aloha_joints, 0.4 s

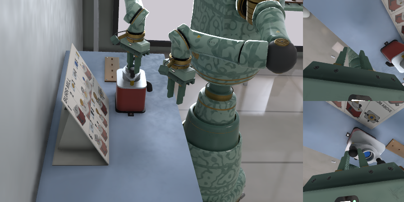R joints 93 -2 -100 78 -119 96 25, 440 70 969, -1 0 -100, 44 -90 0, 25. L joints 83 72 -86 124 114 -103 -77, 375 318 985, 0 0 -100, 31 -95 0, 37. Torso joints 368. Base. Camera 879 1326 1677, -33 -78 -54, -94 33 8
[1.444, 1.248, -1.509, 2.163, 1.989, -1.794, -1.350, 0.34, 1.619, -0.034, -1.744, 1.356, -2.078, 1.679, 0.431, 0.23, 0.368, 0.000, 0.000, 0.000]

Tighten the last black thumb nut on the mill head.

[1.445, 1.247, -1.508, 2.159, 1.991, -1.795, -1.353, 0.34, 1.533, -0.031, -1.632, 1.346, -2.257, 1.796, 1.362, 0.18, 0.367, 0.000, 0.000, 0.000]
